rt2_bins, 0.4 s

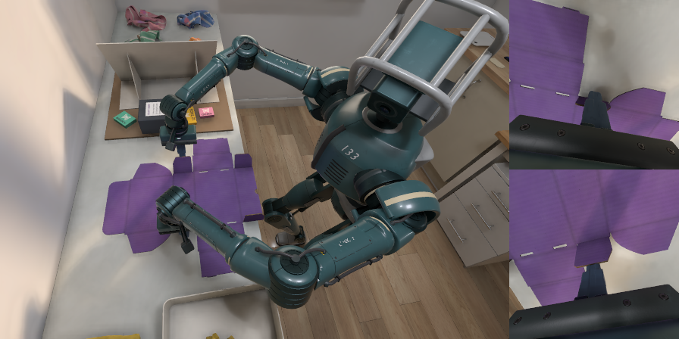R 552 -189 65, 0 4 -100, 100 0 0, 0. L 551 104 63, -1 -5 -100, 100 0 -1, 0. Base. Camera 475 416 815, -18 -56 -81, -98 17 10

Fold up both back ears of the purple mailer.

0 128 157 125 157 128 128 254 128 98 126 100 128 128 255 128 128 128
